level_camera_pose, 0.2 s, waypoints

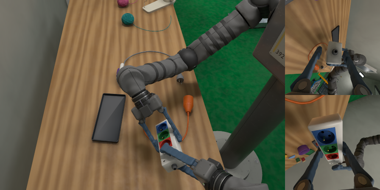R 79 681 313, 51 54 -67, 84 -48 26, 63. L 87 658 251, -59 54 60, -50 -83 25, 78. Camera 845, -1 80 60, 100 1 0
R520670328551554433584452526063 L522664313441554560450417525078

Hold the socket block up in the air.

R520670328551554433584452526053 L521665314441554560450417525078
